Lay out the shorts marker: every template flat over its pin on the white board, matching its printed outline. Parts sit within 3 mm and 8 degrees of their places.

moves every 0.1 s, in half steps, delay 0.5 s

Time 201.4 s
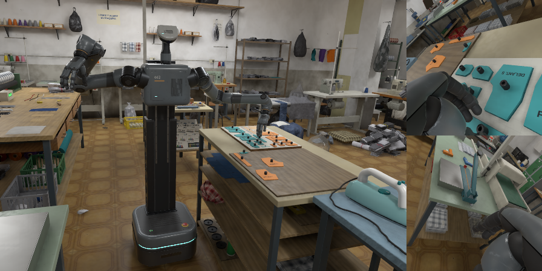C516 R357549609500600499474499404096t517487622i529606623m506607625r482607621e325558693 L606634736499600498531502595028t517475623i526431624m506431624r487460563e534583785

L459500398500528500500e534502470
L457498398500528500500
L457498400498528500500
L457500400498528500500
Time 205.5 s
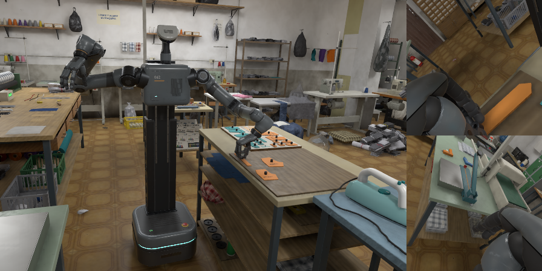C516 R357549609500600499474499404096t517487622i529606623m506607625r482607621e325558693 L565640637500600500599500515006t517468623i524446625m506444625r487460566e561589719

L530486564500462500500t500493498i500503499r500500497
L529496568502462502500t501492498i500504499m500505498
L529500568502462502500t501491498r500499497
L529500568500462500500
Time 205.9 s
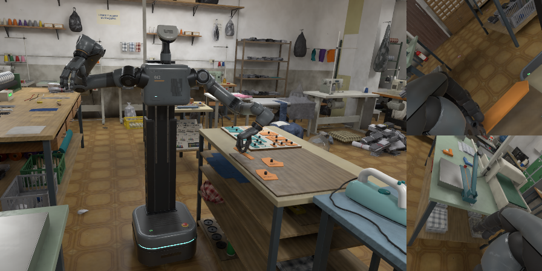C516 R357549608500600500474500404096t517487622i529606623m506607625r482607621e325558693 L566631640500600500596500527005t517466623i524445624m506444625r487460562e562588728

L529500568500462500500t501491497
L527500568500462500500i500505498r500499499
L525502570502462500500
L525502570502462500500
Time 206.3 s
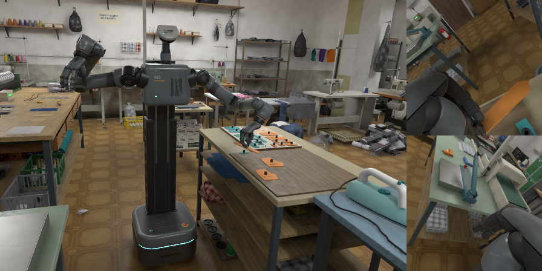C516 R357549609500600499474499404096t517487622i529606623m506607625r482607621e325558693 L573629654500600500584500554004t517465623i524445624m506444624r487460559e560587746

L525500570500462500500
L523500570500462500500
L523500570502462500500
L521500569502462500500
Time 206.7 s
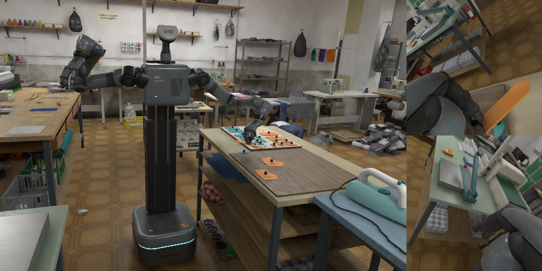C516 R357549609500600499474499404096t517487622i529606623m506607625r482607621e325558693 L579629668500600499566501575004t517465623i524445624m506444625r487458557e553587763

L521500569500462500500
L519502571500460500500
L519502571502462500500
L517500571502462500500t500493498i500504499r500499500
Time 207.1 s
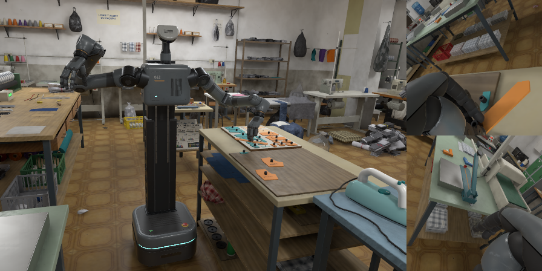C516 R357549609500600499474499404096t517487622i529606623m506607625r482607621e325558693 L584629684500600500542501591004t517465623i524445624m506444625r487458557e542587776

L517500571500462500500t500494499i500503499m500504498
L517500573500462498500t500495499
L515500572502462500500
L513500572502462500500
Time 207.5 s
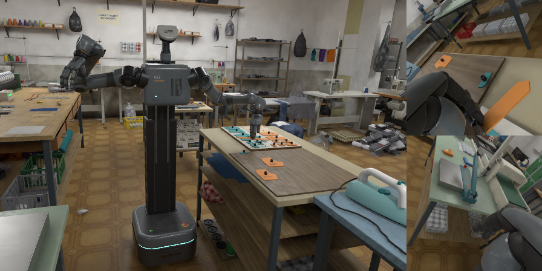C516 R357549609500600499474499404096t517487622i529606623m506607625r482607621e325558693 L588629699500600499513501599004t517465623i524445624m506444625r487458557e530586785

L513500570500462500500i500502499e444504509
L513502570500462500500e442524493
L513502572500462500500e445526487
L511500572502462500500t501493498i500503499e449522487
